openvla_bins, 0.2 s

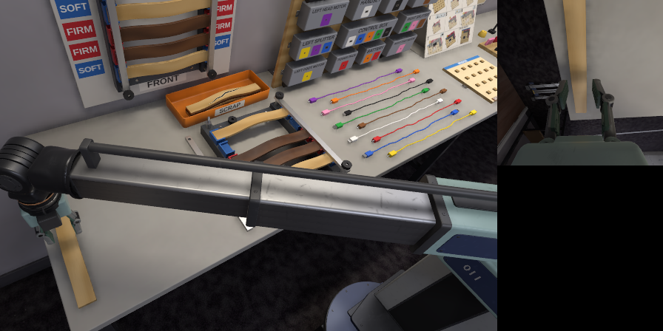R -399 142 697, -14 62 77, 85 -32 41, 42. Base. Camera 1517, 14 -62 -77

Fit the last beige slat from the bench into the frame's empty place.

125 136 136 128 128 128 112 128 128 128
